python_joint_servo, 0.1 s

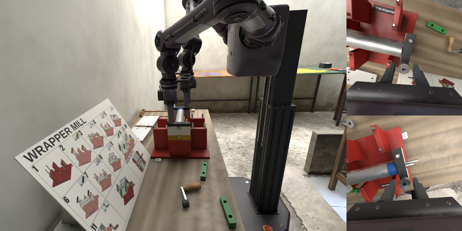R joints 130 -10 -128 112 -35 22 -141, 345 57 178, 0 0 -100, -16 -99 0, 42. L joints 113 59 -123 119 -74 4 154, 409 266 178, 0 0 -100, -13 99 0, 42. Torso joints 746. Base. Camera 338 960 440, 8 -94 -34, -100 -7 -4
right.servo_j([2.271, -0.179, -2.234, 1.950, -0.609, 0.384, -2.467])
right.gripper.move(0.042)
left.servo_j([1.979, 1.034, -2.145, 2.072, -1.284, 0.073, 2.695])
left.gripper.move(0.042)
torso.move(0.746)
base.move(0.000, 0.000, 0.000)

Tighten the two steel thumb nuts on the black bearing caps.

right.servo_j([2.273, -0.178, -2.236, 1.950, -0.607, 0.387, -2.476])
right.gripper.move(0.013)
left.servo_j([1.978, 1.033, -2.145, 2.074, -1.282, 0.066, 2.698])
left.gripper.move(0.013)
